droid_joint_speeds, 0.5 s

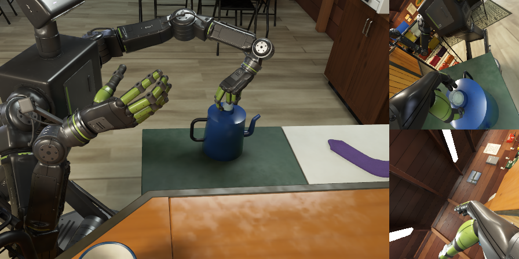R joints 33 39 20 136 -124 43 -70, 396 -250 561, 31 82 47, 84 -47 27, 96, tips 15 -12 123, 21 106 124, 4 106 125, -13 107 122, -28 104 102. L joints 107 31 -118 50 146 -103 -117, 519 243 206, 0 0 -100, 71 71 0, 49, tips 16 -15 124, 24 -79 125, 6 -78 125, -10 -40 62, -22 -40 56. Torso joints 386. Base. Camera 638 -825 909, -17 77 -61, 97 25 6

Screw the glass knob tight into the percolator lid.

[0.00, 0.00, 0.00, 0.00, 0.00, 0.00, 0.00, 0.00, 0.000, 0.000, 0.000, 0.000, 0.000, 0.000, 0.000, 0.000, 0.000, 0.000, 0.000, 0.000, 0.000, 0.000, 0.000, 0.16, 0.69, 0.12, 0.99, -0.35, 1.24, 1.86, 0.50, -0.002, -0.003, 0.000, 0.000, 0.000, 0.000, 0.000, 0.000, 0.000, 0.000, 0.001, 0.007, 0.002, 0.003, 0.007, 0.001, 0.000, 0.000, 0.000]
